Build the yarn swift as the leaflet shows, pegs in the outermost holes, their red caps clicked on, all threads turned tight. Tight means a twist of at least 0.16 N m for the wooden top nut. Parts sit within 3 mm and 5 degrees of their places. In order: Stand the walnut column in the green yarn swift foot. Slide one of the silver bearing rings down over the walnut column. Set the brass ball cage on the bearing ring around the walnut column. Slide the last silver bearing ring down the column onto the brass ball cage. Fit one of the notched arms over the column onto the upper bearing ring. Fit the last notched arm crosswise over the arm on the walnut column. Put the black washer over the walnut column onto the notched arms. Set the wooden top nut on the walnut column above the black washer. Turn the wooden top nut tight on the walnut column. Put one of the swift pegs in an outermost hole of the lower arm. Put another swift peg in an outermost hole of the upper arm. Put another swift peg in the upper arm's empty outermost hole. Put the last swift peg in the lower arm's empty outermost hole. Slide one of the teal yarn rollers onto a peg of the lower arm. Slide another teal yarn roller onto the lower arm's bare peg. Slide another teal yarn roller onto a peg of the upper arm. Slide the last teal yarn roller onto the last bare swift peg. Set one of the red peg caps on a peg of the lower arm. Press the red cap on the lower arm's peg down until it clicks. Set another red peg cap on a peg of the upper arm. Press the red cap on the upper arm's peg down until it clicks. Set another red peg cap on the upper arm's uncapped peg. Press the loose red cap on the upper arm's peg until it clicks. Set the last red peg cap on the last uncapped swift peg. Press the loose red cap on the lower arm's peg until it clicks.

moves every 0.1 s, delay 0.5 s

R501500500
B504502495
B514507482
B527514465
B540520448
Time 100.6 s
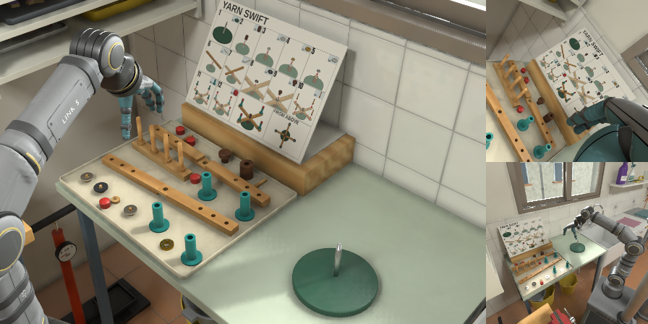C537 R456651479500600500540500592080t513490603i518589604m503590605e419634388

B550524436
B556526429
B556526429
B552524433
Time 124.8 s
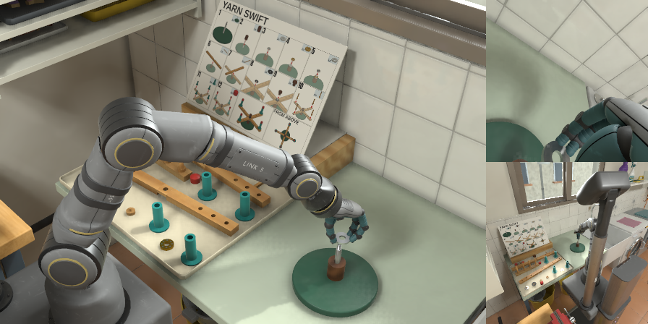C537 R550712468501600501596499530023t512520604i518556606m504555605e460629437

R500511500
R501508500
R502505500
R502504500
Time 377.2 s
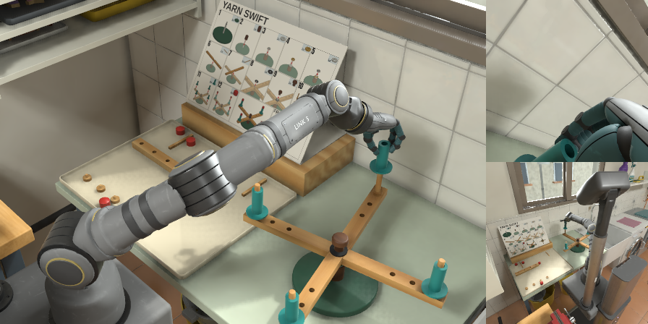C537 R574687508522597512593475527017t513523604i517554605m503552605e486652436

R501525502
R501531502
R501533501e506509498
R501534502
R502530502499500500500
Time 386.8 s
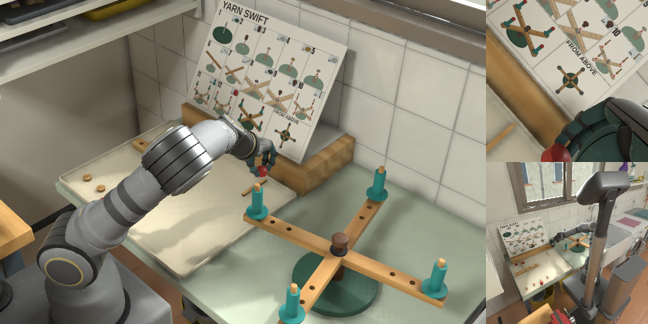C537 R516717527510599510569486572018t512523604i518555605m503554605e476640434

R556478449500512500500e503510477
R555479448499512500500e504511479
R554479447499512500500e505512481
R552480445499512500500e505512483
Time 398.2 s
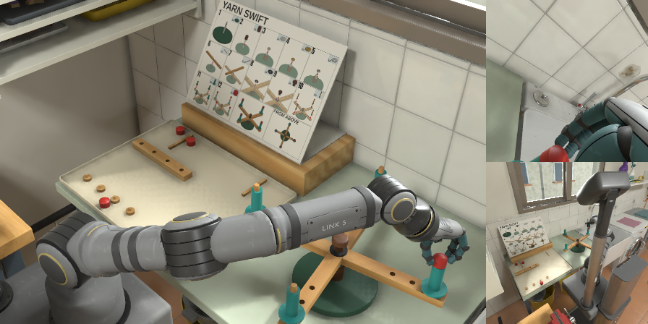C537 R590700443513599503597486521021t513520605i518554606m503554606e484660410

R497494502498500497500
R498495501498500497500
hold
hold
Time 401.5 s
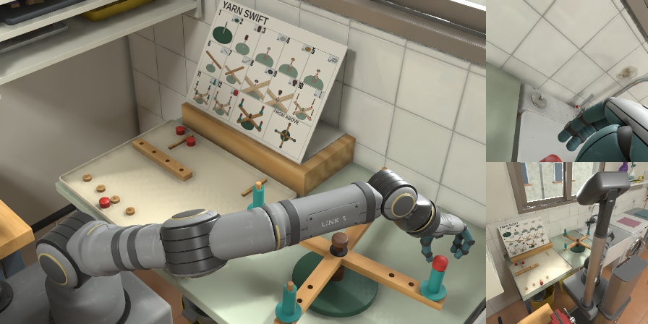C537 R590696443514599503597486521036t512515605i517564606m503564605e483658411

R447499556499480502500e485486493
R446500555499479502500
R444502553500479502500
R443502552500479502500
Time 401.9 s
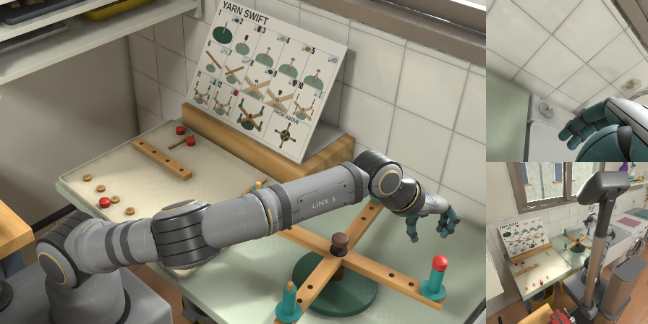C537 R581692454513599504595486528039t512514605i517565606m503565605e479652409

R441503550499479502500e492494496
R441503548499479502500
R439504546499479502500
R438505544499479502500
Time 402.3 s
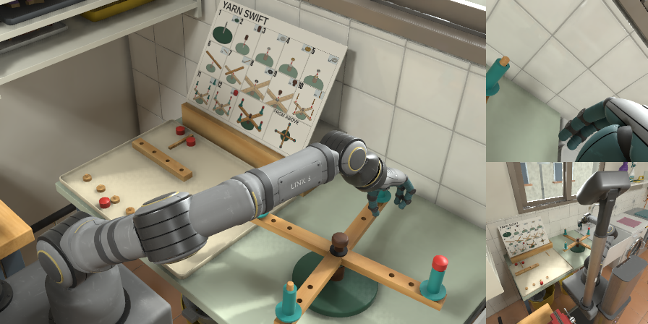C537 R565691471511599506587488547039t512514605i517565606m503565605e474647407

R437505543499479501500
R436506541499479501500e499499501
R435506539499479501500e501501501
R434507537499479502500
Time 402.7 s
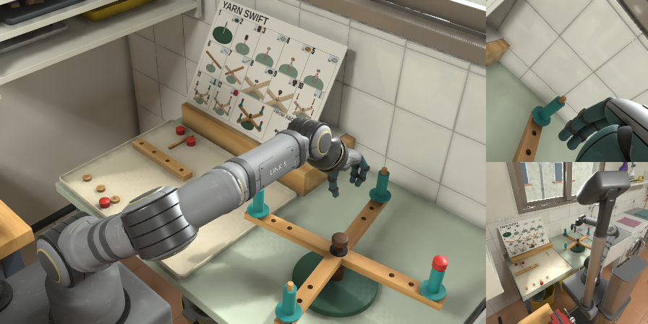C537 R547692486508599507575490566039t512514605i517565606m503565605e472645407

R433507536499479502500
R432508534499479502500
R431509532499479501500
R430509530499479501500
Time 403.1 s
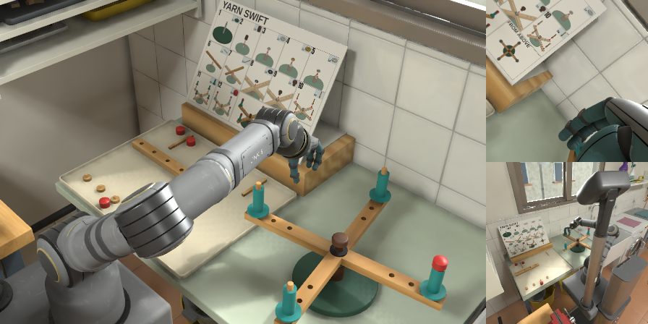C537 R527694499505600507559491581039t512514605i517565606m503565605e471644407

R429510528499479501500e507499514
R429511526498479501500e509499516
R429512524498479501500e509499519
R429514522498479501500e508497522
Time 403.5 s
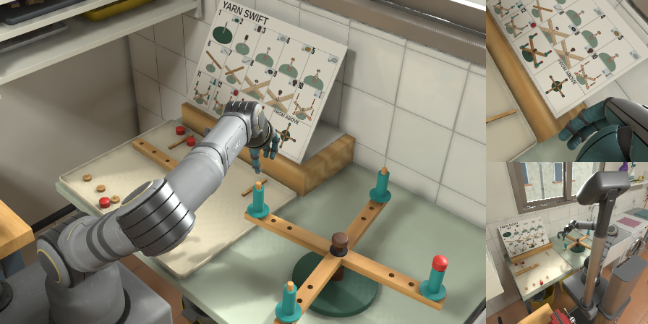C537 R506696510503600506540493592039t512514605i517565606m503565605e472643409

R428515520499479501500e506496525
R428516518499479500500e505495529
R428518516499479500500
R428520513498479500500
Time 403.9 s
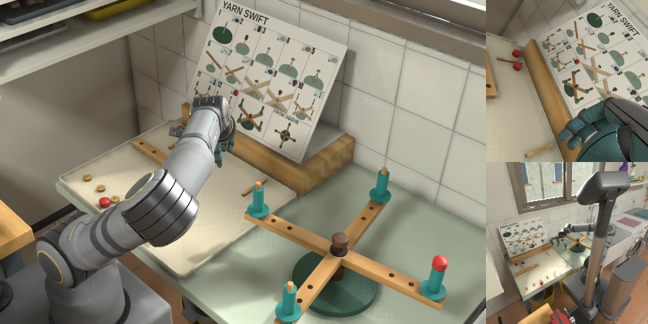C537 R484699519501600505518495598039t512514605i517565606m503565605e474643414

R428523511498479500500
R429526510498480500500
R431530508499480500500
R434535506499480500500
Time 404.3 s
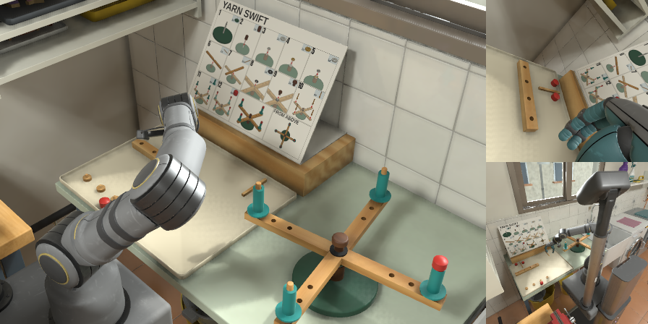C537 R462704525500600503496497600039t512514605i517565606m503565605e475641422

R442542504499482500500
R451547502499484500500e478494551
R465545501e473492544
R478537500500494501500e469490535
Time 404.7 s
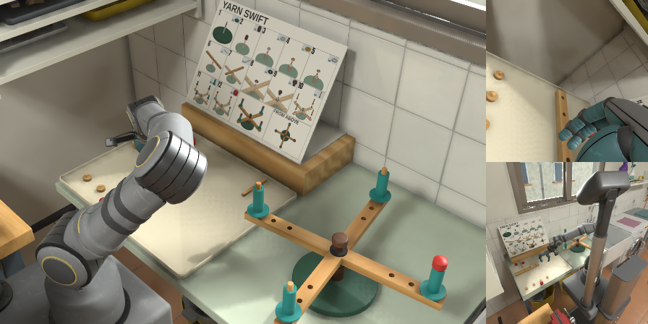C537 R440711528500600501475499597039t512514605i517565606m503565605e473638435

R489523499e474490521
hold
hold
R501501500
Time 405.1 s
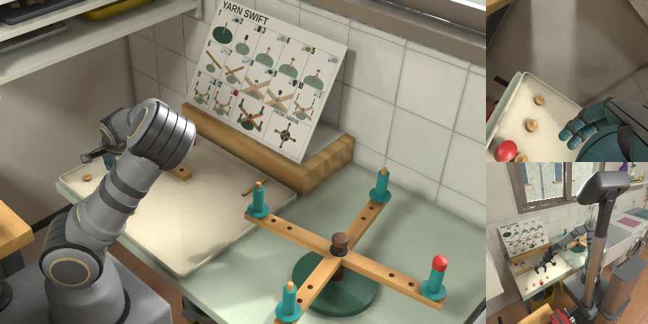C537 R422724530500600500457500590039t512514605i517565606m503565605e467635451

hold
hold
hold
hold
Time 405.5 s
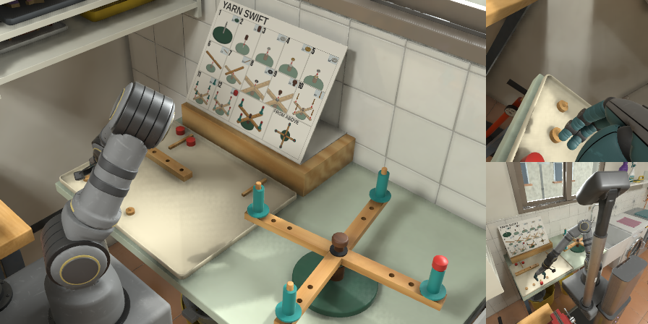C537 R418732529500600500454500589039t512514605i517565606m503565605e461633456

hold
R501499499
hold
hold
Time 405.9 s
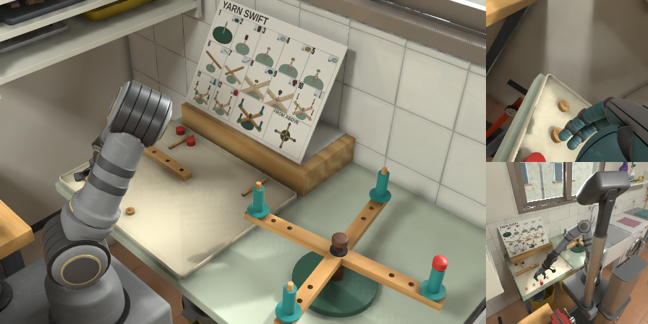C537 R418732530499600500454500589039t512514605i517565606m503565605e460633456

R501500499
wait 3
R500508500500500499500
R499516499
R498522500
R498521501t500504500i500496500m500497500
R500518502t500506500i500494500m500495500
